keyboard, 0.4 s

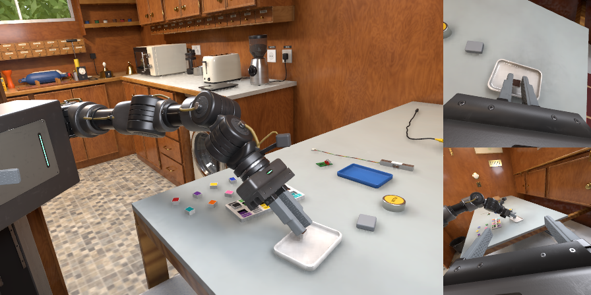R -302 164 348, 97 7 22, 22 -9 -97, 110. L 118 337 489, 57 67 -47, -64 0 -77, 18. Camera 379, -3 34 94, 100 8 0

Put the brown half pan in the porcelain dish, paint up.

L> f12 x18
